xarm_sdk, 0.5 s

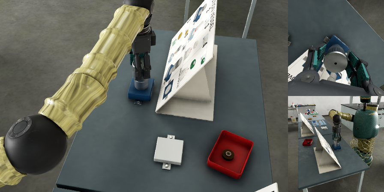R 847 188 115, 0 0 -100, 0 100 0, 68. Base. Camera 692 -586 794, 15 68 -72, 98 -22 0
arm.set_servo_cartesian([847.1, 187.8, 114.5, -179.8, -0.1, -179.7])
arm.set_gripper_position(513)
base.move(0.0, 0.0, 0.0)

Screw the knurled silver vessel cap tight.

arm.set_servo_cartesian([847.4, 188.2, 114.8, -179.8, -0.1, -176.3])
arm.set_gripper_position(339)
base.move(0.1, 0.0, 0.0)
